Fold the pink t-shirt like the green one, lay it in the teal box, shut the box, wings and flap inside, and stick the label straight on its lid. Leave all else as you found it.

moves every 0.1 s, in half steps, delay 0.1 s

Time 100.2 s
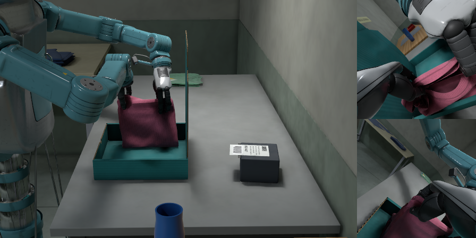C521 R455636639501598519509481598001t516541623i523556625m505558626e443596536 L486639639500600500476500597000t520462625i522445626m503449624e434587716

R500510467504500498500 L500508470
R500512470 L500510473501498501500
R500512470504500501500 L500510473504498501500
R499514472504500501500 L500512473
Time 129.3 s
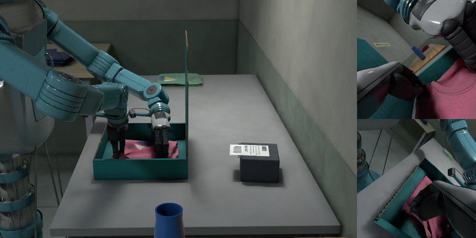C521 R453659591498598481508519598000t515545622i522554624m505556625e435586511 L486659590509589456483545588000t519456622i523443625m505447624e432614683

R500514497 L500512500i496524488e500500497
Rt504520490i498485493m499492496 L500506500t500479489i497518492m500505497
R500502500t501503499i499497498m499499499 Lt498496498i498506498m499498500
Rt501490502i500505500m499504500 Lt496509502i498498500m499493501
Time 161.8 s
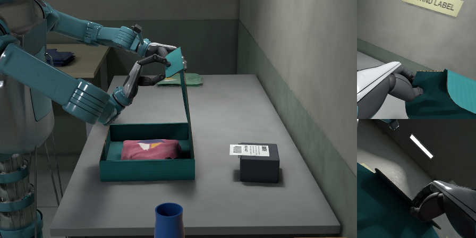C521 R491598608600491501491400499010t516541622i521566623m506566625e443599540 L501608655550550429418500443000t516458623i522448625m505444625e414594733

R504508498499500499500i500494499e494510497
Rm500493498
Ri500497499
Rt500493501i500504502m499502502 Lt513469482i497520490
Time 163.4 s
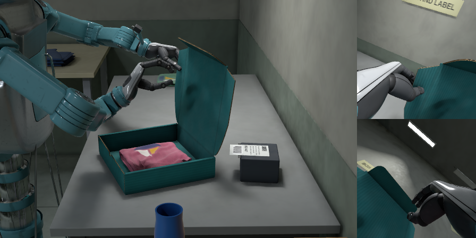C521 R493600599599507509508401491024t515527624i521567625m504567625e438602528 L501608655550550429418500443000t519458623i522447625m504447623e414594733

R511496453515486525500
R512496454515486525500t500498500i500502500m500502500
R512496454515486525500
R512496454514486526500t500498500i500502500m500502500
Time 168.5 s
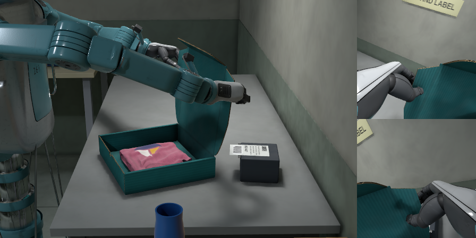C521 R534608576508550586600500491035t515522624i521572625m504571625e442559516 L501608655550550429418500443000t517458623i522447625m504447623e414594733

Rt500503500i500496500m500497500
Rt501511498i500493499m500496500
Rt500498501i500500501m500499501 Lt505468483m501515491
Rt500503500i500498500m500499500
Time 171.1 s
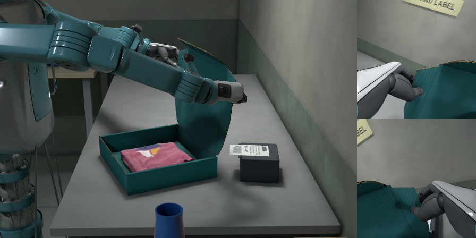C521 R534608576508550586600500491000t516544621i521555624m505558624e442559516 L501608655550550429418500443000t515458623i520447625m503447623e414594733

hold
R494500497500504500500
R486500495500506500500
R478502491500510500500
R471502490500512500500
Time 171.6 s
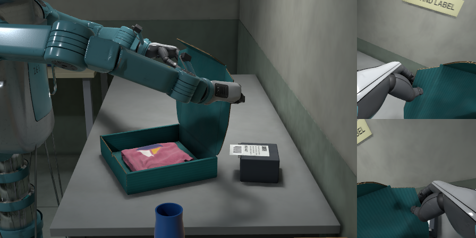C521 R532608575510550586599500488000t516544621i521555624m505558624e441559514 L501608655550550429418500443000t515458623i520447625m503446623e414594733

R468502490499514501500
R467504492499514501500
R467504492500514500500
R467504492500514500500
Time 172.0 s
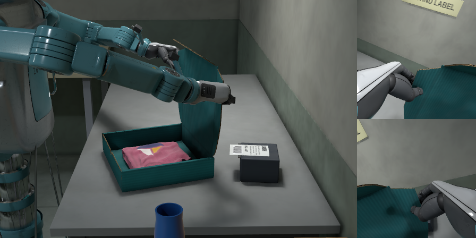C521 R526608573519550584597500478000t515544621i521555624m505558624e435559506 L501608655550550429418500443000t515458623i520447625m503446624e414593733

R467504492500514500500
R466504493501514501500
R467504494500514503500
R467504494499512501500
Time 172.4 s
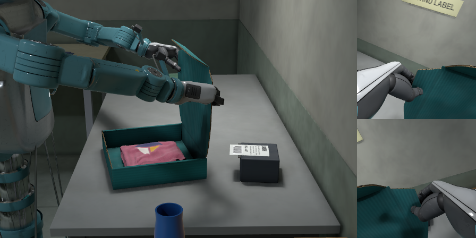C521 R519608571528550582595500468000t515544621i521555624m505559624e428565498 L501608655549550429418500443000t515458623i520447625m503445624e414593733

R469504496500512500500t505525487m500489495
R467504497500514500500
R466504496500514500500
R467502497501514501500
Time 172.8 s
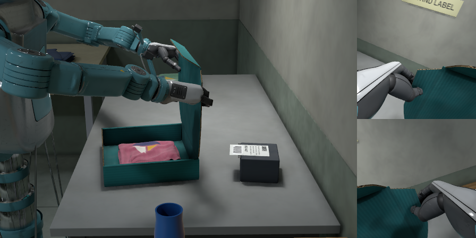C521 R513608570536550578591499458000t516544621i521555624m505559624e423568494 L501608655549550429418500443000t514458623i520447625m503445624e414593733

R469502499501514501500
R467502500500514500500 Lt506468482i499518491m503519488
R467502500500514500500
R467502500501514501500e494502497
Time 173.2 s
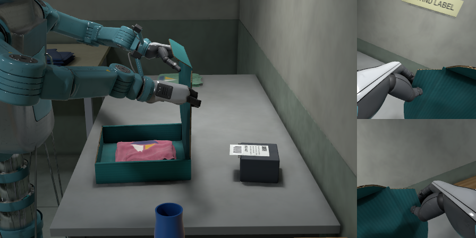C521 R506608570544550574586499449000t515544621i521555624m505559624e419571491 L501608655549550429418500443000t514458623i521448625m503444624e414593733

R473502500501512501500 Li498519490m502519488
R480502501499508501500
R492502500499504501500
Rm500488494
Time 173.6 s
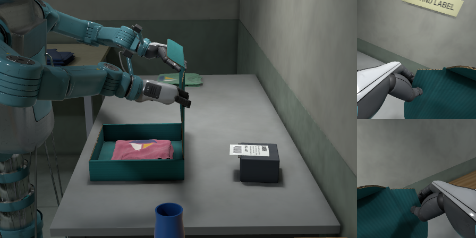C521 R501608569549550571582499443000t515544621i521555624m505559625e418571491 L501608655549550429418500443000t514458623i520448625m504444625e414593733

Lt507469482i499518491
hold
R500502500501502501500
R499502501500504500500 L500500500500496500500
R497502503500508500500 L499500499500490500500
R496502504500512500500 L497500497500486500500
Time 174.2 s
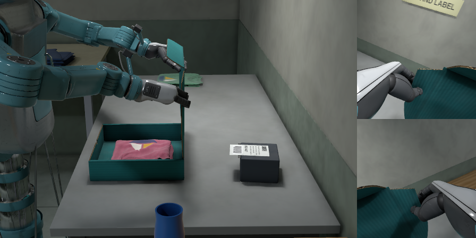C521 R501608569551550570581499442000t515544621i521555624m505559625e418571491 L501608655550550429418500442000t514458623i522448625m505444625e414594732

R496502504501516501500 L496500496500484500500
R495502506501518501500e518516516 L496502496500482500500
R493502507500518500500e518522516 L494502495500480500500
R493502507500518500500t506524487m500487493e519520518 L495502493500480500500
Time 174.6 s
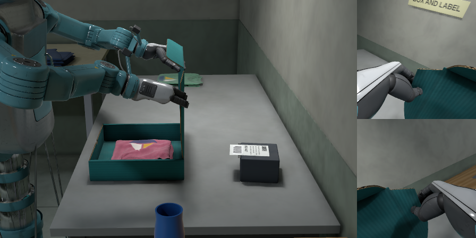C521 R500608570558550565575500433000t515544621i521555624m505559625e421573493 L500608654557550435425500434000t514458622i522448625m505443625e416597729

R495502509501518501500e521520519 L495502493500482500500
R495502509501518501500e522522523 L495502493501482501500
R493502510499518501500e524524527 L495500493501482501500t508469483i498519491
R493502510500518500500e524524530 L497502492500480500500
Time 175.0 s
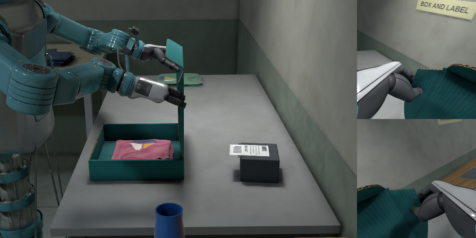C521 R499608570566550557565500424000t515544621i521555624m505560625e424577496 L499608654565550443434500425000t514457622i522448625m505443625e419600725

R493502510500518500500e523524529 L495502490500480500500
R495502512500518500500e524526530 L494502489500482500500
R494502513501518501500e524526533 L495502490500482500500
R494502513501518501500e523528534 L494502489499482501500
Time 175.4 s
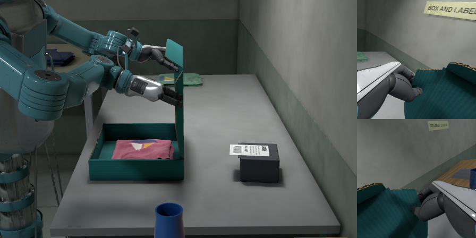C521 R498608571573550547555499416000t515544621i521555624m505560625e429582501 L498608653573550453445500416000t514457622i520447625m505443625e422604719

R495502514500518500500t507523488m500486492e523528537 L495502487499482501500
R494502516500518500500e523528540 L494502486500482500500
R495502517500516500500e520528540 L495502485500484500500
R495502517500514500500e516526536 L495502485500486500500
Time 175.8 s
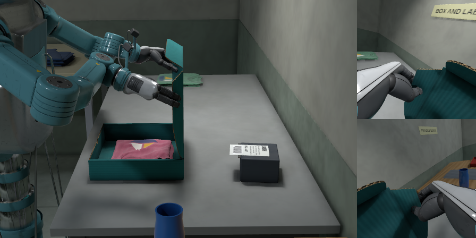C521 R497608572578550537543499410000t515545621i521555624m505560625e433588508 L497608652578550463457500410000t514457622i520447625m505443625e426607712

R496502516501510501500e511522529 L495500487499490501500
L498500490499496501500
Lt508471484i499520490m500520487
R500502508
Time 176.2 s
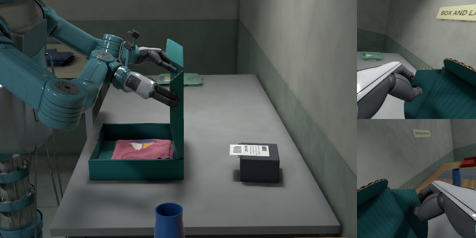C521 R496608573581550530535500406000t515545621i521555624m505559624e435592513 L496608652581550469465500406000t515457622i520446625m505443625e428608707

hold
L500500492
hold
R499502510500500500500 L498500490500500500500
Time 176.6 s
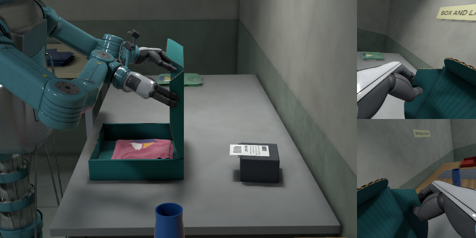C521 R496608573581550530535500406000t516545621i521555624m505559624e435592513 L496608652581550470465500406000t515457622i522447625m506443624e428608707

R498502511500502500500e503514514 L498500487500498500500e502510483
R496502516501504501500e504522522 L497500486500496500500e502516474
R495502517501506501500e506524529 L496500483499494501500e501518469
R496500526501506499500e498548541 L495500482499492501500e503518464
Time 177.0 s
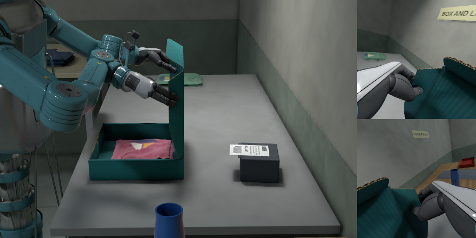C521 R495608573582550528533499405000t516545621i521555624m505559624e435594515 L496608651582550472467500405000t516457622i522446625m506444624e428610705

R497500524501506499500e481584553 L496500480500492500500e503518464
R497502519500506500500e471588555 L496500480499494499500t507471484i498522489m499518489e503516467
R498502514500506500500e473570551 L498500482499496499500e500514470
R498502517501504499500e478552548 L499500480500498500500e499514472
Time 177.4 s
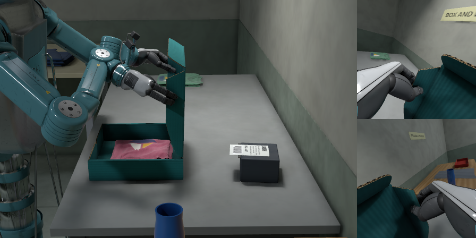C521 R495608576583550523527499404000t517544621i521555624m505556623e432607524 L495608649584550478474500403000t517457622i521446626m506445623e428613698

R499502518501504499500e484540545 L499500480499498501500t507470483i499521489e500514470
R499502518500504500500i499480489m500491495e486532542 L499500480499498501500e499512472
R501502520e489524539 L499500480e500508473
R501502520501500501500e493518531 L500502479500500500500e500508476
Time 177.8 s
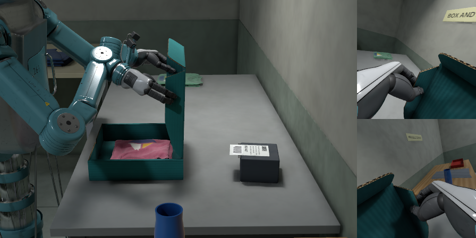C521 R494608578585550519522499403000t518543622i520556624m505555622e428616532 L495608647584550481478500402000t517458623i521446625m504447622e428616693

R501502520501500501500m500493497e497512527 L500502479e500508476
R502502521500500500500e498510526 L502502477e499508477
R502502521e497510524 L502500477499502501500e499506477
R502504521e494510522 L503500479e498506479
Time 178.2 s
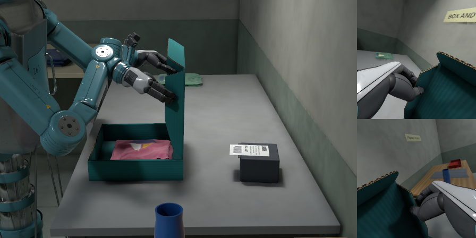C521 R494608580585550517520499402000t518543622i519556623m504555622e427619538 L495609645585550483480500402000t518458623i521445625m504447622e428617689

R504504520t503525487i501478490e494512522 L503500479e496508480
Re495510517 L502500480t504469483i498524489e497508486
Rt502527484i501479491m501493497 Lt502469482i498526487m500510496
R502502518503494500500
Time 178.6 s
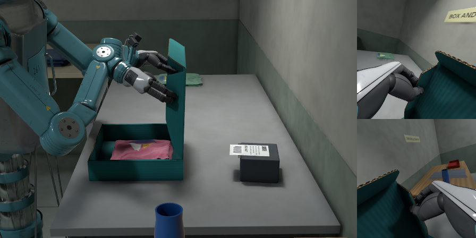C521 R494608581585550515518499402000t519544622i521558624m504556623e426621541 L495608645585550485482501402000t518458623i521444626m504446623e427619686

R501502517
hold
hold
R502502513
R502502510t501525485i502478490m500491496e490508505 L499502486e490510493
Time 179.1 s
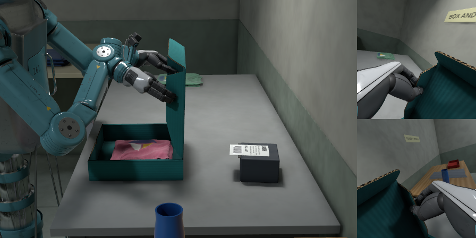C521 R494608581585550515518499402000t519544622i518558624m504557623e426621541 L495608645585550485482500402000t517458623i520444626m503446623e427619686

R502502507503492500500e485514505 L499502489e484514494
R500502506 L500502492499510499500e484514496
R502500504501492499500e485512502 L500502494
R500500503500492500500e482514502 L500502497499508501500e486512501
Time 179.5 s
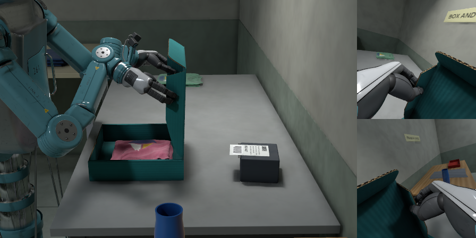C521 R494608580585550516519500402000t520544622i521558624m503556622e424623542 L495608645585550484481500402000t517458623i520444626m503446623e425621685

R500500500500492500500e485512502 L500500497499508501500e484514496
R500498500e486512501 L499500499e486512498
R500498500501494499500e486510503 L500500500500506500500e490508502
R501498501e487510505
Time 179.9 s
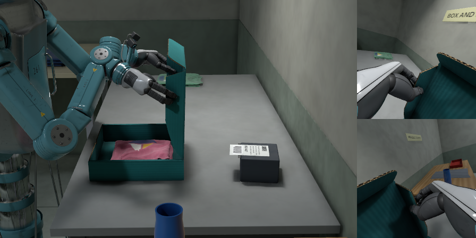C521 R494608579584551519522499402000t520544622i522557624m503555622e421625542 L495608646584550481478500402000t516458623i520445625m503447623e422623685

R500500503
hold
hold
R502498507 L501500493
R501498511 L501500490500500500500
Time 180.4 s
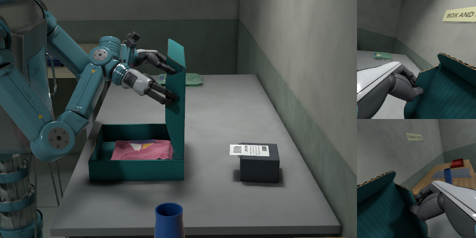C521 R494608578584550520523500403000t519544621i522557624m503555622e419627542 L495608646584550480477500403000t516458623i520445625m503447623e421623686

R502498515500496500500 L501500484500498500500
R502498518 L502500480500498500500
R502498521501494499500 L502500477500498500500
R503500524 L503500476499498499500
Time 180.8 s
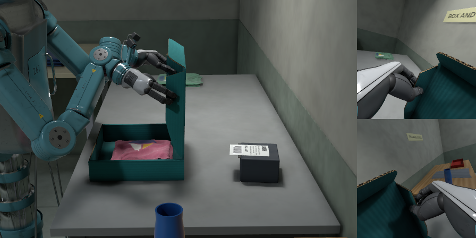C521 R494608579584550520523499403000t520544622i522558624m503556622e419626543 L495608646585550483480500402000t516458623i520445626m503447623e422623683

R504500525501492499500 L503502473t505469483m502511495
R505500527 L503502473499504501500
R504500528501490501500 L506502473499504501500t503469482m502510495
R504500528 L506502473
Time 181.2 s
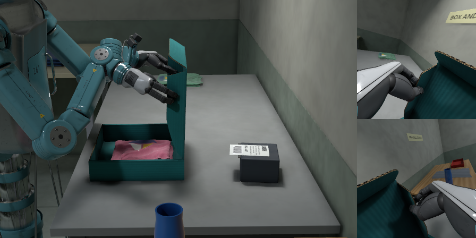C521 R495608581585550519523499403000t520544621i522560625m503557623e420626544 L495608644586550487485501401000t517457623i520443626m503446624e423623680

R504500525
hold
hold
R501500520 L502500480497512500500
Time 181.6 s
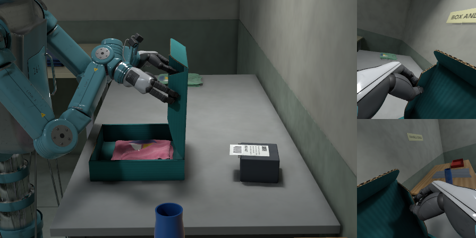C521 R495608581584550519523499403000t520545621i522561625m503558623e420626545 L496608644586550489487501401000t518456623i521442626m503444624e424623678

R501500517 L501500484
R499500513 L499502489499514499500
R499500507 L498502493499516499500
R499500504 L498500496497516500500
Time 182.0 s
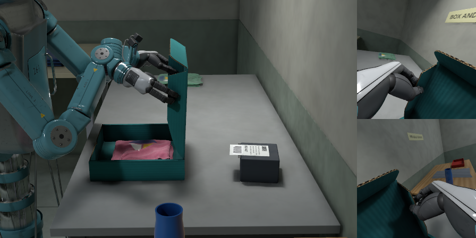C521 R495608581584550520524500403000t520545621i522561625m503558623e420626545 L495608644585550486484501401000t518456622i521442626m503445624e423623680

R499500501501492499500 L499500499497514500500
R499500499 L499500501499514499500
R498500496t500525485i498478490m501492497e490506496 L497500503500512500500
R500500497e486508503 L499500501500510500500
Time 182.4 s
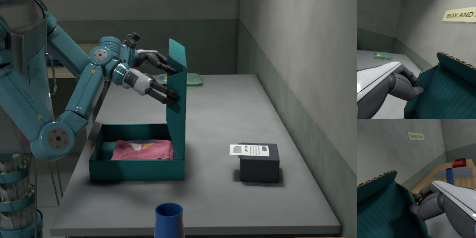C521 R494608579584550522526500403000t520545621i522559625m503557623e418627542 L495608646584550480477500403000t517457623i521444626m504445624e421624684

R500500500e488508508 L500500500500508500500
Re492506506 L501502499
R500502503
hold
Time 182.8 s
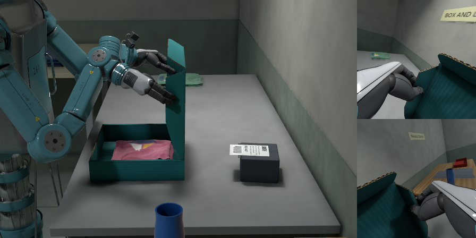C521 R494608579584550523527499404000t518546621i516558624m503557623e416628543 L495608647584550478474500403000t517457623i521444626m504445624e420624687

hold
Lt504469482i499525487
Rt501514493i503487495m501495498 Lt502482492i499514494m501506498
Rt500501500i500499500m500499500 Lt500498500i500501500m500501500
Rt500499500i499501500m500501500 Lt500501500i500499500m500499500
Rt500499500i499501500m500502500 Lt500501500i500499500m500499500
Rt500498500i499501500m500502500 Lt500502499i500499499m500498499
Rt500498500i499502500m500502500 Lt500502499i500498499m500498499
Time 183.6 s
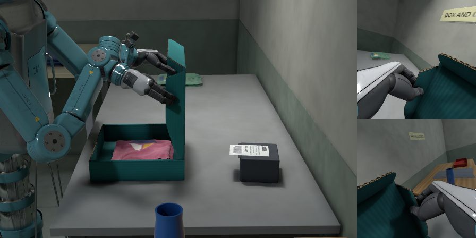C521 R494608579583550523527500404001t518544621i516561625m503559624e416628543 L495608647584550477474500404001t517458623i520442626m504443625e420624687

Rt499487502i500509500m500509501 Lt499510500i500493499m500492500
Rt498482502i501514500m500514501 L500500497t499516501i501487499m500485500
Rt498484502i504515500m501514501 Lt499516502i501486499m500483501
Rt498490501i503509500m502510500 Lm500486500
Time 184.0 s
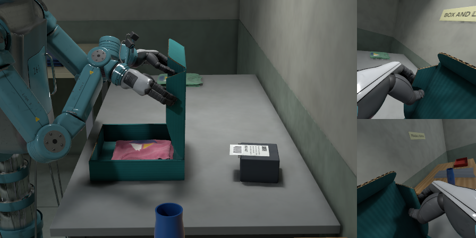C521 R494608579583550524527500404021t517533623i516570625m503569625e416628543 L495608646583550477473500404018t516467623i521434625m504434624e420624687

Rt499495501i504499501m502505500 Li500499500
Ri502494501 Lm500502500
Rt500498500i501494500m500499500 Lt500501500i500503501m500507501
Rt500499500i500495499m499496500 Li500503501
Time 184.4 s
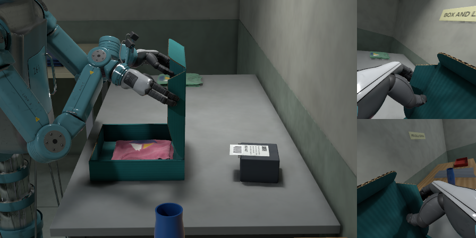C521 R494608579583550524527500404039t515523624i521576626m505579625e416628543 L495608646583550477473500404039t515477624i521426625m504421625e420624687

Ri500495499m499493500 Li500503500m500505500
Ri501495499 Lm500504500
Rm500496500 Lm501504499
Rm500497500
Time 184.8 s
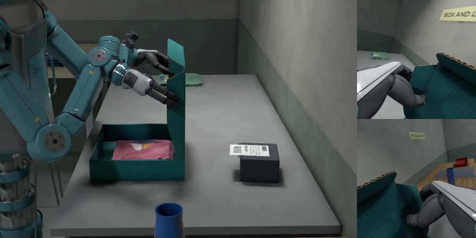C521 R494608579583550524527500404036t515522624i521572625m504574625e416628543 L495608646583550477473500404035t515478624i521428625m504427626e420624687

Ri500497500 Lm501503499
Rm500498500 Lm500503499
hold
R499500499500496500500 L499500501499504499500
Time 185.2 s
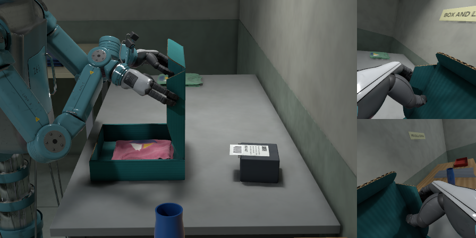C521 R494608579583550524527500404034t515522624i522571625m504572625e416628543 L495608646583550477473500404034t515478624i521429625m505428625e420624687

R497500494500490500500 L495500506499510499500
R492498488501482499500 L489498512499518499500m500503500
R489498482501476499500i499499500 L488496516499526499500
R488498481501470499500i499500500m500501500 L487496518497530497500m500501500
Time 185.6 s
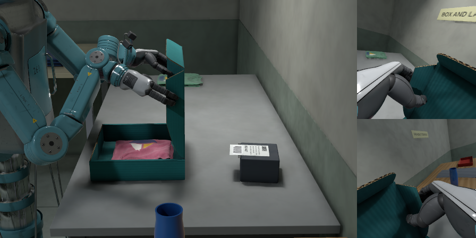C521 R493608578582549530534500406033t515522624i521570625m504571625e414629539 L493608647582549470466500406033t515478624i521429625m504430625e418625691

R488498481503468497500i500502500 L488498519497530497500m500499500
R492496482503468497500e468486425 L491498519497530497500m500498500
R498496482503470497500e473478426 L494498519497532497500
R501498482503470497500e471474428 L498498517497532497500
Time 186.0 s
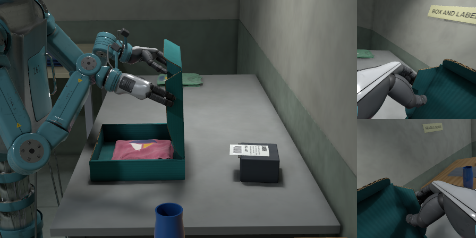C521 R491607575573548549555501416034t515522624i521571625m504572625e407627525 L491608650574547452446499416033t515478624i521429625m504430625e411623706

R501498484506470497500e468470431 L501498517496530496500i500499500
R504500484506470497500e471466433 L502498515496530496500
R505500486506470497500 L503498514494530497500
R505498486506468497500 L505500515494532497500m500499500
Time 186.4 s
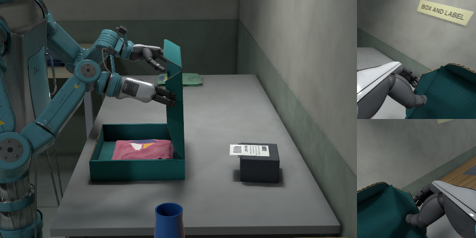C521 R491607572562544565572502431034t515522624i521571625m504572626e401621510 L490607653562544435428498431034t515478624i521428625m504429625e404617720

R505498486506468497500 L505498515496532496500
R505498486506470497500 L506498514494530495500
R506498487507470495500 L506498511493530496500
R506498487507468495500 L506500511494532497500
